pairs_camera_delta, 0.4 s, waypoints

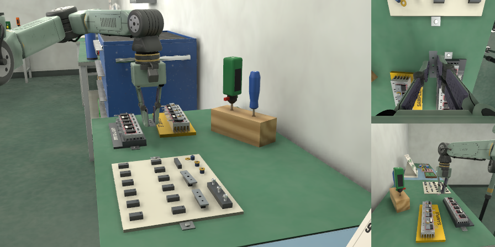R -94 -15 1005, 2 95 30, -97 10 -23, 16. Base. Camera 1130, -1 -95 -30

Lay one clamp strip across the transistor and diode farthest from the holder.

position x=-66 y=-37 z=+122 rotation rx=+0.2 ry=-0.1 rz=+0.2 grip=-7 | base forward=+0 left=+0 turn_left=+0.0
